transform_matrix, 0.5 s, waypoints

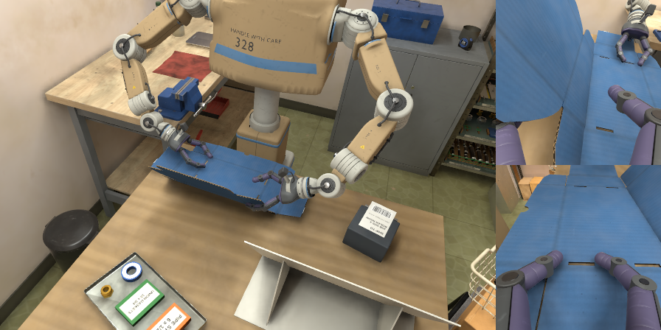R 301 -123 14, 3 90 -44, 100 -4 0, 38, tips 0 -27 147, 0 27 147. L 459 117 102, 6 -90 -42, -97 -15 18, 74, tips 0 44 146, 0 -46 146. Base. Camera 1158 335 887, -69 -24 -68, -36 93 4
right matrix: 0.019 0.999 0.032 0.301 0.435 -0.037 0.900 -0.123 0.900 -0.003 -0.435 0.014; gripper: 0.038; thumb: 0.000 -0.027 0.147; index: 0.000 0.027 0.147
left matrix: 0.229 -0.972 0.060 0.459 -0.399 -0.150 -0.904 0.117 0.888 0.183 -0.422 0.102; gripper: 0.074; thumb: 0.000 0.044 0.146; index: 0.000 -0.046 0.146
base: 0.000 0.000 0.000

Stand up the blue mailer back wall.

right matrix: 0.019 0.999 0.038 0.301 0.456 -0.042 0.889 -0.124 0.890 0.000 -0.456 0.005; gripper: 0.047; index: 0.000 0.036 0.149
left matrix: 0.031 -0.999 -0.040 0.378 -0.388 0.025 -0.922 0.113 0.921 0.044 -0.386 0.090; gripper: 0.058; index: 0.000 -0.039 0.147
